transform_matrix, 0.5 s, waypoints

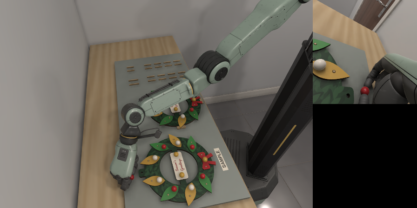R 529 614 872, 0 3 -100, 3 100 3, 6, tips 22 37 128, 25 72 130, 8 53 83, -13 48 74. Base. Camera 309 901 1636, 23 -65 -72, -95 -30 -3
matrix: -0.999 0.033 0.002 0.529 0.033 0.999 0.025 0.614 -0.001 0.025 -1.000 0.872; gripper: 0.006; thumb: 0.022 0.037 0.128; index: 0.025 0.072 0.130; middle: 0.008 0.053 0.083; ring: -0.013 0.048 0.074
base: 0.000 0.000 0.000

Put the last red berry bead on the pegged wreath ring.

matrix: -0.999 0.035 0.003 0.527 0.035 0.999 0.021 0.611 -0.002 0.021 -1.000 0.889; gripper: 0.000; thumb: 0.023 0.041 0.127; index: 0.025 0.069 0.129; middle: 0.008 0.053 0.077; ring: -0.013 0.050 0.069
